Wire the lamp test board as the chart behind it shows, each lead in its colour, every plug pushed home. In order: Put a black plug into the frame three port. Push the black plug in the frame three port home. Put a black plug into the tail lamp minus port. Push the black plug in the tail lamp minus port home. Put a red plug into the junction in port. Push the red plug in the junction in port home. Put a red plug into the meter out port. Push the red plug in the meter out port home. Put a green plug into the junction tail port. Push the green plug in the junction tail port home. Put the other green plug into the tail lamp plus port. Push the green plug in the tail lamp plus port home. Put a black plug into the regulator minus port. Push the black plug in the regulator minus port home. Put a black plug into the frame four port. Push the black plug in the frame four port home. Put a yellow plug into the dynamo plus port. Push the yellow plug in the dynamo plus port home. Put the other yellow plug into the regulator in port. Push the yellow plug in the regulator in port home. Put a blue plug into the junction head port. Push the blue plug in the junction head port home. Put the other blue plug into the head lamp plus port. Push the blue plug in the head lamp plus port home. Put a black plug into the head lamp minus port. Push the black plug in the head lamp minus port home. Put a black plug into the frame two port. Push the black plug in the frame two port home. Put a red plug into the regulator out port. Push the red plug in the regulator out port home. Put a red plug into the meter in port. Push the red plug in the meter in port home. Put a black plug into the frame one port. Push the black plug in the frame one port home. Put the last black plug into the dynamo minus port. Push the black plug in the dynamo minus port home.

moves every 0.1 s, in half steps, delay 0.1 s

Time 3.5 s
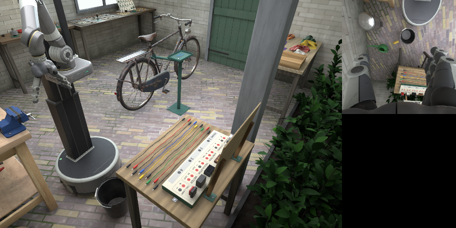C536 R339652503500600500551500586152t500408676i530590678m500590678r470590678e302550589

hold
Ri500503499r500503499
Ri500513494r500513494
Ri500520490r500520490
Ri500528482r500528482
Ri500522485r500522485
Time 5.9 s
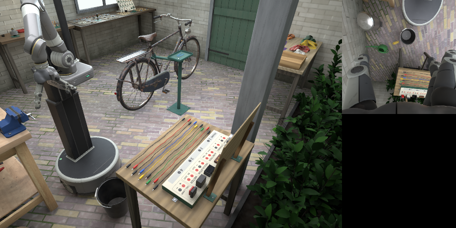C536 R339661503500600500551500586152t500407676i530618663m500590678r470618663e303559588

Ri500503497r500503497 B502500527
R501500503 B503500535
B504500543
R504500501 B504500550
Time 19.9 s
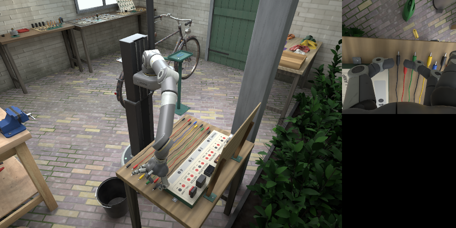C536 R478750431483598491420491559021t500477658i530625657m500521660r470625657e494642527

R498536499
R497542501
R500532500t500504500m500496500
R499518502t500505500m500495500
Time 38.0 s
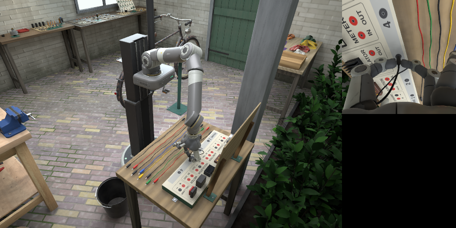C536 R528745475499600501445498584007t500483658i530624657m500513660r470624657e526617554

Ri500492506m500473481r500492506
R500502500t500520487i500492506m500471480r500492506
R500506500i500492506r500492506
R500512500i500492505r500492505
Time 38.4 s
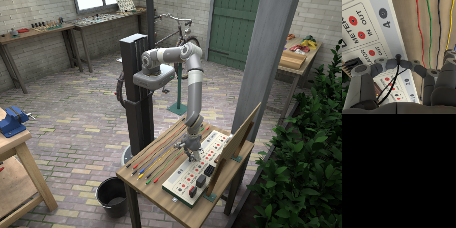C536 R528745475499600501445498584005t500484657i530614666m500512659r470614666e526617554

R499518502i500492505r500492505
R499524502i500492505r500492505
R499528502i500492505r500492505
R499530502
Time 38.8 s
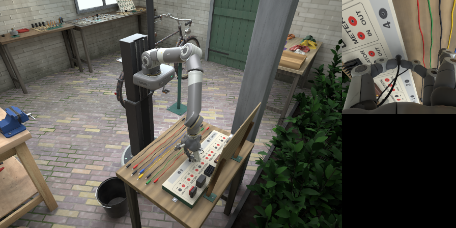C536 R528747475499600501445499584005t500484657i530606671m500513659r470606671e526618553

R497526503
hold
R499526504
hold
hold
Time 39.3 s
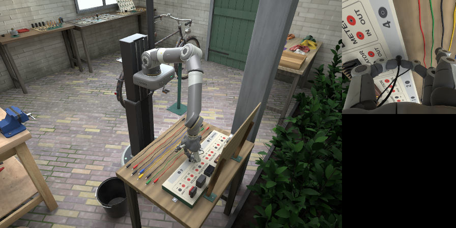C536 R528747475499600500445499584006t500485656i530600675m500513658r470600675e527618553

R499522504t500510495m500483491
R499516504500500500500t500500501m500499500
R499510502t500498500m500501500
R498498499t500497500m500502501
R486478491t500496500m500504501
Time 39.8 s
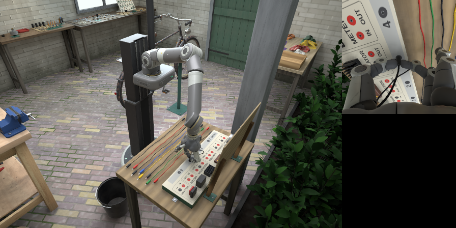C536 R528747475499600500445500584006t500484656i530600675m500514658r470600675e527618553

R474456483t500496500
R475432486499500497500t500497501i500508495m500504501r500508495
R489418496498496493500i500514491r500514491
R520414523494490486500t500498501i500515490m500502501r500519487
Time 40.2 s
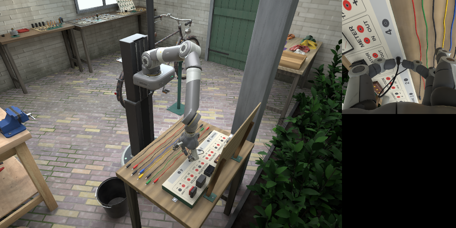C536 R524736473500600499445501583015t500479657i530603673m500518659r470603673e522609555

R547422549492486479500t500498501i500515489m500503501r500515490
R571452572490484472500i500512491r500512491
R586484585491482470500i500509493e462428540
R592500591491480470500i500505496r500504497
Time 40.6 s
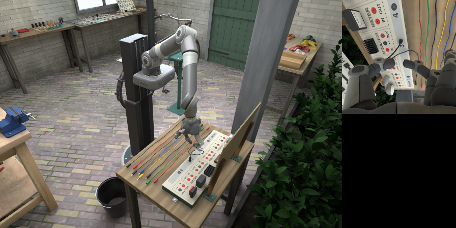C536 R536723485519598494437517576019t500478658i530621660m500521660r470621660e516590565

R592502591489482469500t500499500i500502498
R591502590489482469500
R587502587491482470500
R582502579492484472500i500502498
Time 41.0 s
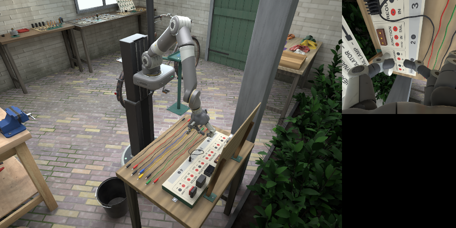C536 R557723505542590490433538564020t500477658i530623659m500521660r470624657e507582568

R576502571492484472500i500503497
R572502570492484472500
R570504569492484474500e523512501
R571506567492484474500i500504496e549518512
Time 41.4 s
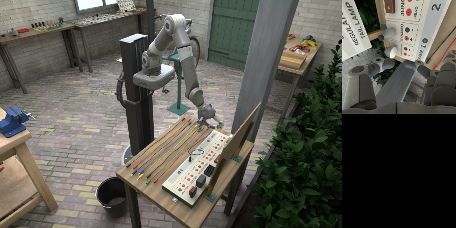C536 R574723521559580490435555553021t500477657i530622659m500521660r470624657e505582567

R562518556493488477500e547528503
R543530537495492484500
R523528520497494491500
R511514510
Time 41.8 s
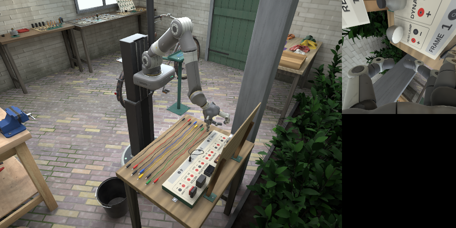C536 R585726532570571492440565546021t500477657i530622659m500521660r470624657e513586567

R503504505501500498500
R500500500501500498500
hold
hold
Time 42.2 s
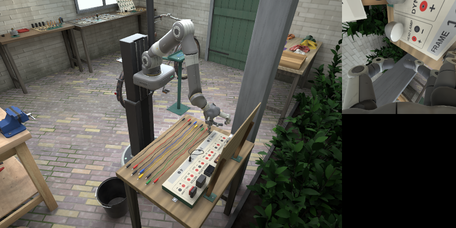C536 R587728533572569493440567545021t500477658i530622659m500521660r470624657e514588566

R499518502
R499536502
R501542498
R500534500
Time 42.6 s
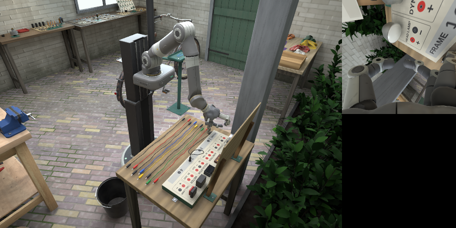C536 R587733533572569493440567545021t500477658i530622659m500521660r470624657e517593563

R507518511
R514506521
R519502527i500503497
R519502525
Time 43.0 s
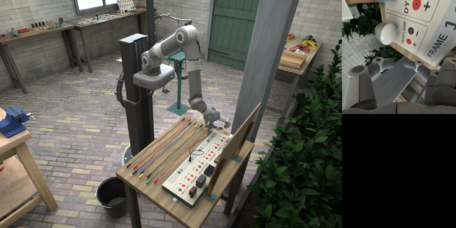C536 R589737536572569493440567545021t500477658i530622659m500521660r470624657e520595565

R519500525i500504496
R519500525i500504495
R519500525i500505495
R518496523i500505494
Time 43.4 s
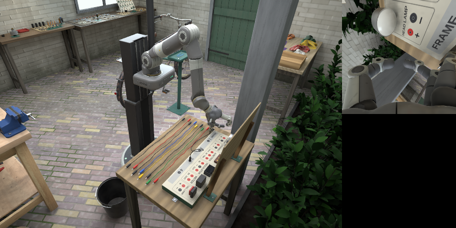C536 R593737541572569493440566544021t500477657i530622659m500521660r470624657e523595568

R509472511i500505493
R499450502502498501500t500499500i500504496m500501500
R491450503508496507500i500502498
R485466508516492516500e442466483
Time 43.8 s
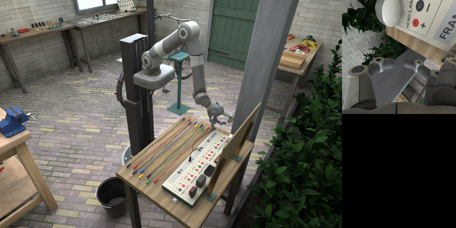C536 R594731543572570493440566545021t500477657i530623659m500521660r470624657e521590571

R485484508517490518500e442480466
R486494504515492518500e461492471
R487498506515492518500e487498489
R489500509516492516500e510500509
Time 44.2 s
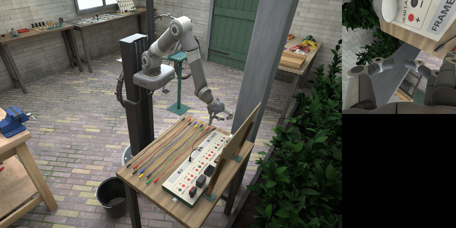C536 R591727546561579507429551548022t500476658i530621660m500522660r470624657e510585567

R488504511517490518500e532504525
R486506510520488521500e546512532
R484512512524488524500e551522529
R475532517526488530500e555540512
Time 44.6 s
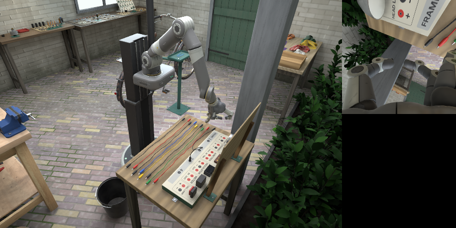C536 R587727548548584523419533548022t500476658i530621660m500522660r470624657e519587572

R468554521529486533500
R466574521529484533500
R469584519527484532500
R474574517525488527500
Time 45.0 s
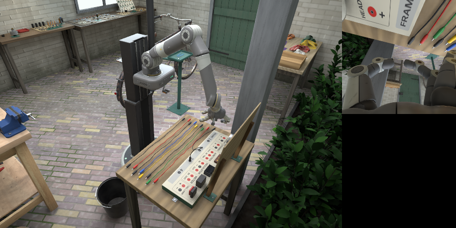C536 R580740553524586545410503543022t500476658i530621660m500522660r470624657e531604568

R481554513519490519500
R487528506510494509500
R494512504503498503500
hold
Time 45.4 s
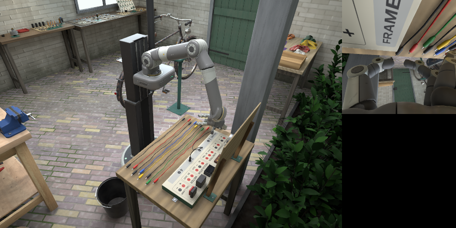C536 R576750555510582556408487537022t500476658i530621660m500522660r470624657e535614565

hold
hold
hold
R499510502501506504500
R498520506502512507500
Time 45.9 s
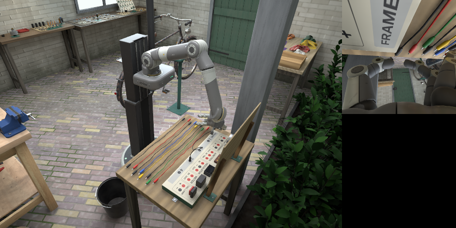C536 R576751556510582556408486537022t500476658i530621660m500522660r470624657e535614565

R500524506503512505500
R499524504503508503500
R499524502
R500526500
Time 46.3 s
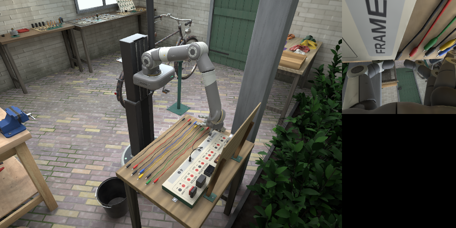C536 R576756557511581557412482544022t500476658i530621660m500522660r470624657e537619564

R500516500
R500504500
Rt500503501m500496500
Rt500504501m500495500
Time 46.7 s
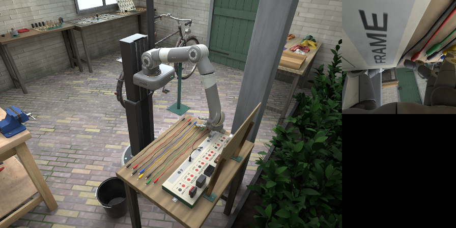C536 R576759557511581557412482543022t500477657i530621660m500522660r470624657e537621564

Rt500504501m500495500
Rt500503501m500495500
Rt500503501m500495500
Rt500503500m500495500
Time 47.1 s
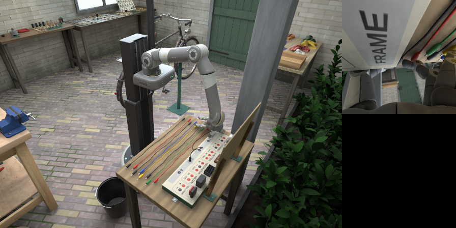C536 R576759557511581557412482544012t500481658i530622660m500516660r470624657e537621564

Rt500503500m500495500
Rt500504500m500498500
Rt500500499i500503497m500497498
Rt500502498i500500499m500495496r500495504
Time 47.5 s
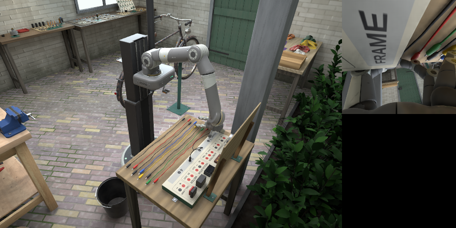C536 R576759557511581557412482544005t500483658i530622660m500512661r470624657e537621564

R498500499t500503498i500498502m500492496r500493506
R498490499t500504498i500497503r500492506
R499480497t500505498i500497503m500492497r500492506
R490470491t500506497i500496503m500491496r500492506
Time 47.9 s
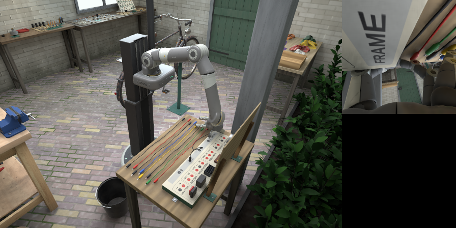C536 R576757557511581557412481543005t500483658i530619663m500511660r470617663e537619564

R482464484i500495504r500492505
R477462480t500505497i500494504m500493496r500492505
R478466478i500496503r500492505
R484478484i500497502r500492505
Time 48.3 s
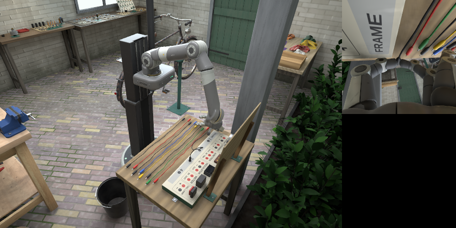C536 R572750553511581557412482544005t500483658i530611668m500511660r470608669e533613564

R494490494i500495503r500492505
Ri500497502r500492504
Ri500497502r500494503
Ri500497502r500496502
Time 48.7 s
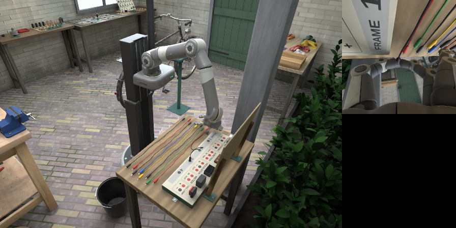C536 R570748552511581557412482544005t500483658i530607671m500511660r470598675e533612564

Ri500498501r500497501
R499494497497500501500
R495466490491498503500
R490434478480494504500i500498501
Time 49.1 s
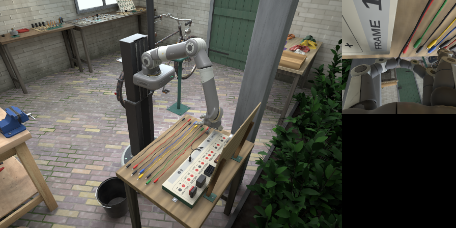C536 R570745551510583555412482544005t500483658i530605672m500511660r470594676e533609566

R480414458470490507500t500506497i500497501m500492496
R470412438463488511500
R459438413461488510500t500507496i500497501m500491495
R452468396463488511500i500495502m500489494e491474522
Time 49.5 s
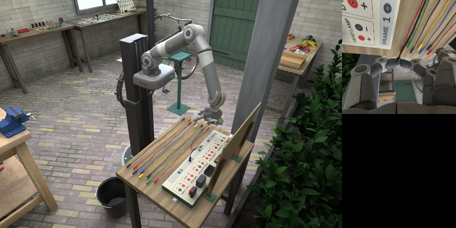C536 R565729540503594535410487541005t500483658i530602673m500511661r470594676e530596576

R448486388463488511500t500508495i500495503m500488493e497490510
R448492387463488511500t500509495i500495502m500486492e504498508
R448494388461488510500t500510494m500485491e506502506
R446496388461490510500
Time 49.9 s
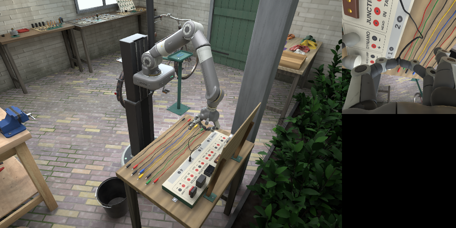C536 R552726512493600504407492535005t500483658i530595676m500511660r470594676e529593579

R444496387461490510500i500499500
R447496386461488510500
R448496388461488510500
R446496388461488510500
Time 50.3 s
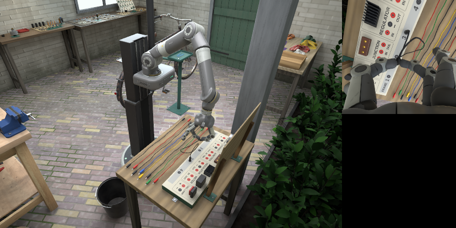C536 R541725490487597479405494530005t500483658i530594676m500511660r470594676e531595578

R446498388461488510500
R447498386461490509500
R445498385461490509500
R444498387461488510500
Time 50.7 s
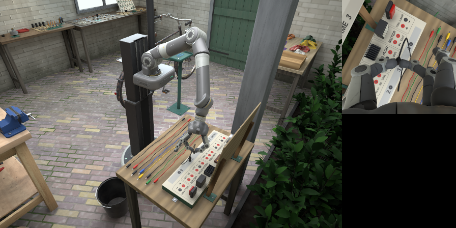C536 R528724461483585450403494523005t500483658i530594676m500511660r470594676e534604573

R444498387461488510500
R446500388459488510500
R448512395459488510500
R451526404461488509500
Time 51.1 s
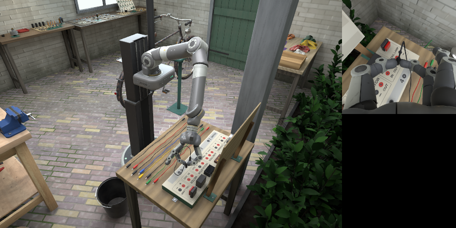C536 R517724436483566427402492516005t500483658i530594676m500511660r470594676e537618565

R465544432471492505500
R479562462482496503500e518602483
R490568484491498503500
R499566497493498502500
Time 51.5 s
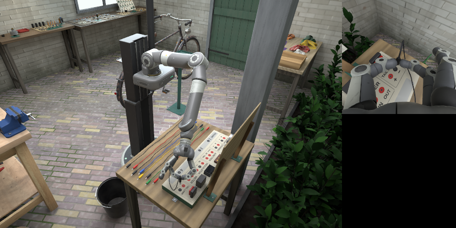C536 R511733426484555418401491513005t500483658i530594676m500511660r470594676e539633560

R500544500t500509495m500487493
R497520501t500508495m500489493
Rt500505497i500499501m500493496r500499501
R499502502
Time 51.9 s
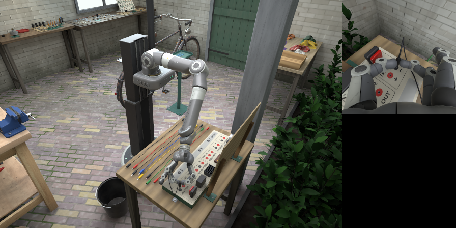C536 R511740426485552416401491512005t500483658i530594676m500511660r470594676e541645560

hold
Ri500501500
R500502500t500506497m500492496r500501499
R502508501500498500500t500507496m500490495
R502514501
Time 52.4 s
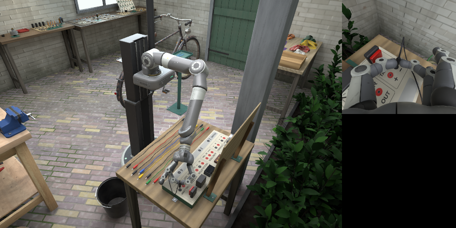C536 R512741426485552416401491512005t500483658i530595677m500511661r470594676e541645560

R502514501t500508495m500489494
R500510500
R500508500
R500510500
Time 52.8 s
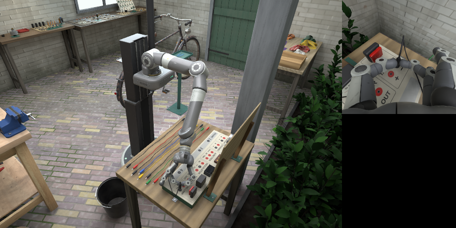C536 R512744426485552416401491512005t500483658i530595677m500511661r470595676e541647560

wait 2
Rt500508496
Rt500508495m500488493
Rt500510495m500485492
Rt500511493m500483490
Rt500513492m500480488
R500502500501500503500t500514491m500478486
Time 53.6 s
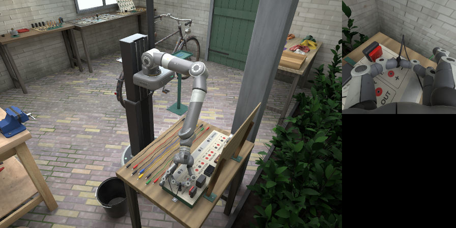C536 R512745426485552416401491512004t500484658i530595677m500511661r470595676e541648560

Rt500515491m500477485
R499502502501500504500
R497502501501500504500
R497504501501500504500
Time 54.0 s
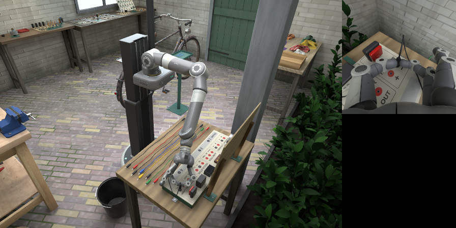C536 R512745426484552416401489511004t500484658i530595677m500511661r470595676e541649560

R497506501
R497508501
R497510501
R497510501
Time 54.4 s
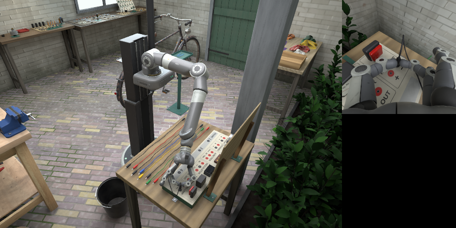C536 R512745426484552416401488511004t500484658i530595677m500511661r470595676e542651561

R497512501
hold
hold
hold
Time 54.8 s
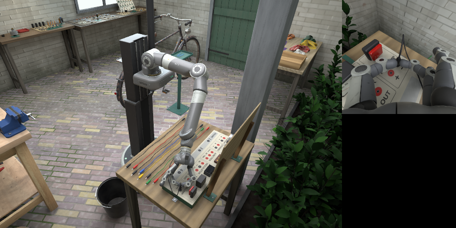C536 R512746426484552416401487511004t500484658i530595677m500511661r470595676e542651561

R497506501t500508496m500488493
R497504501500500500500t500500501m500499500
R498502499t500498500m500501500
R500502500503500499500t500497500m500503500
R500500500515498499500t500496500m500505500
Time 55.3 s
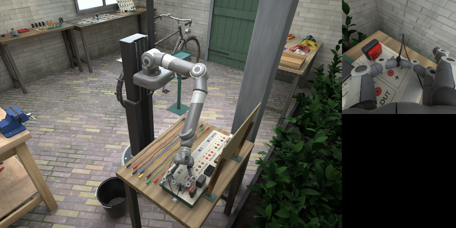C536 R512746426484553417401488511006t500482659i530595677m500512661r470595676e541650561

R499498497528496497500t500494500i500508496m500509500r500506497
R497496495536496493500t500496499i500517491m500507499r500515493
R499494496536496493500t500498499i500519489m500504499r500518490
R502492494536494493500i500516490r500520487
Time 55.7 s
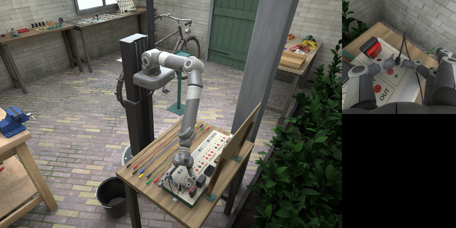C536 R512746426488571431401488506019t500478658i530609669m500520661r470608670e526631547

R502492494536494493500i500510492
R498492493536496493500i500508493r500511491
R498496493538496493500i500505496
R500496494538494493500i500505496
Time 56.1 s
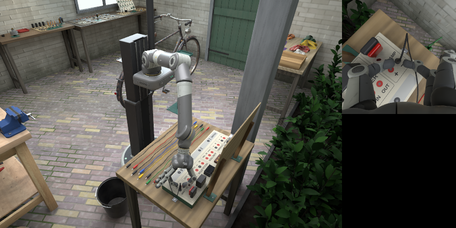C536 R512746425492585448400491500019t500478658i530616664m500520660r470622660e511625539

R500496494536494493500t500501500r500502498
R497498495534496492500i500505495
R497502497532496493500i500505496
R501502498520498496500
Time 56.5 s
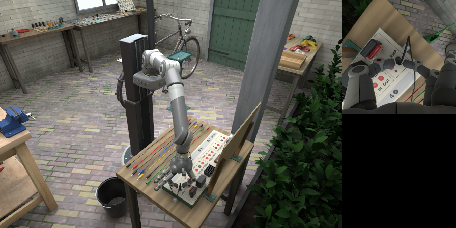C536 R512745424498597475400497495018t500478658i530622659m500520660r470624657e495635529

R500500500509500497500
hold
hold
R500502500
